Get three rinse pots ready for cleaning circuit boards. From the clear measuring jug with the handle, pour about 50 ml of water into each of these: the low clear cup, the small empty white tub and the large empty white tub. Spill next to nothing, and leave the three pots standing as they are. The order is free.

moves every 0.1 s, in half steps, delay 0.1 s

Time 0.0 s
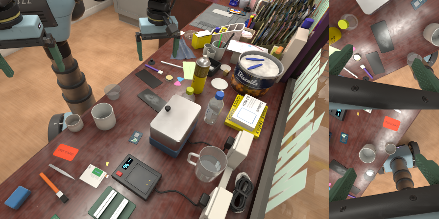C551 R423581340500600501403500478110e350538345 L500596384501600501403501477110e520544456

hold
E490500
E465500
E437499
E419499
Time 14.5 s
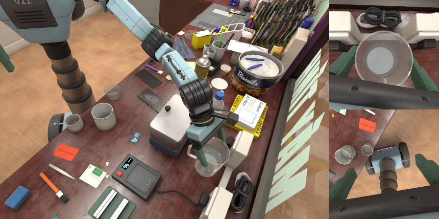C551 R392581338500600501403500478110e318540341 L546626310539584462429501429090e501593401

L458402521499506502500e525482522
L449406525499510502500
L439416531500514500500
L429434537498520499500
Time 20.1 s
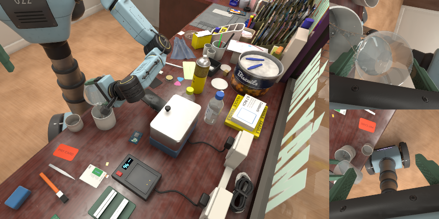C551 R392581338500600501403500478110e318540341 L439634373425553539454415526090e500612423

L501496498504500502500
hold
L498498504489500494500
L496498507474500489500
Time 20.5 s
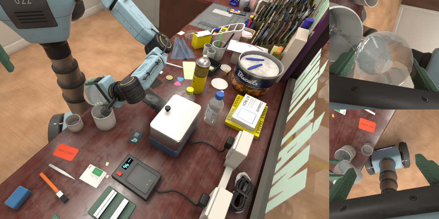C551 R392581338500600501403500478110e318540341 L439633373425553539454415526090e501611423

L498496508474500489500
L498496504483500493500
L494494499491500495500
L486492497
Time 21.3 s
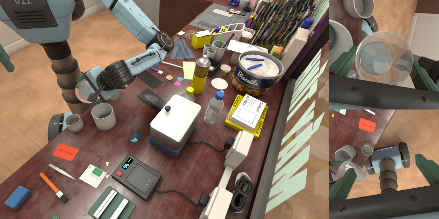C551 R392581338500600501403500478110e318540341 L429631372431567526446427543090e500612422

L420516485502500501500
L424524485504500502500
L440528489505500503500
L455526490505500503500
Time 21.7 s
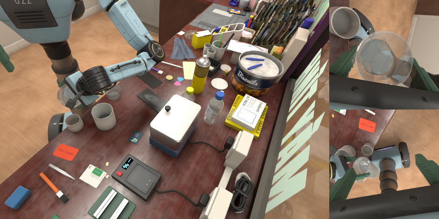C551 R392581338500600501403500478110e318540341 L414635369431567527446427542090e492616416

L471518494505500503500
L484510496
L494506499
hold
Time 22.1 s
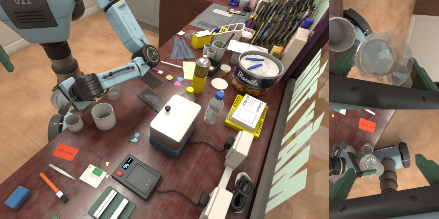C551 R392581338500600501403500478110e318540341 L409639368430565529447425540090e487619413

hold
hold
hold
hold
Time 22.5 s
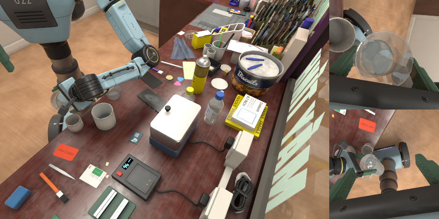C551 R392581338500600501403500478110e318540341 L409640368430565529447425540090e487619413

hold
hold
hold
hold
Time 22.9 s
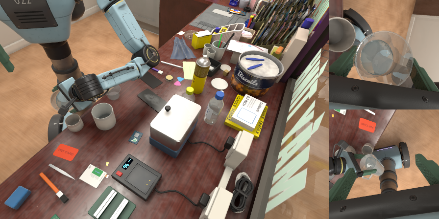C551 R392581338500600501403500478110e318540341 L409640368430565529447425540090e487619413

hold
L502506496512500506500
L504514493525500513500
L504512493529500513500
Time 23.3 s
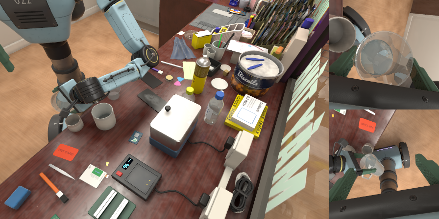C551 R392581338500600501403500478110e318540341 L409641367427559535451419533090e485620412

L504504493527500512500
L500500496519500508500
L501498498
L501498498504498502500
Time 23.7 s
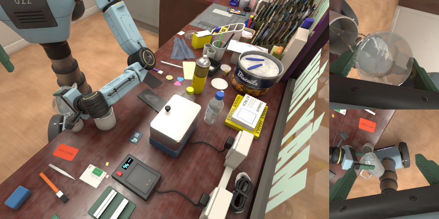C551 R392581338500600501403500478110e318540341 L409642366424549542456413522090e483621411

L501498498505498503500
L500500500505500503500
L500502500505500503500
L501502498505500503500
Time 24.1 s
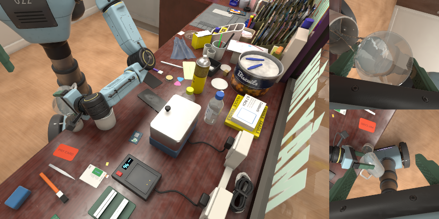C551 R392581338500600501403500478110e318540341 L409642366423547543457412519090e482621410

L500500500502500501500
L498500504488500494500
L498500508474500489500
L498492508474500489500
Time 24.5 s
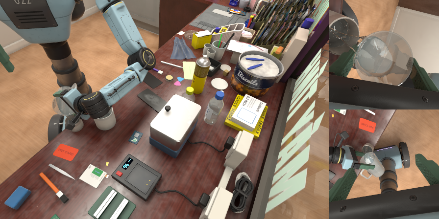C551 R392581338500600501403500478110e318540341 L409642367425554538453416527090e484621412

L499482506481500492500
L503482508
L508484511498500499500
L516482522
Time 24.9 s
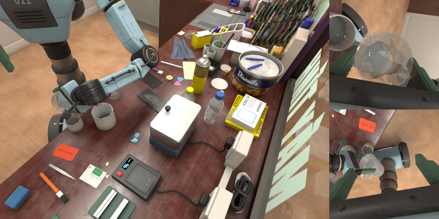C551 R392581338500600501403500478110e318540341 L409639368427560533450420534090e486620413

L523476534498502499500
L536478553496500498500
L546482567496500498500
L554490578
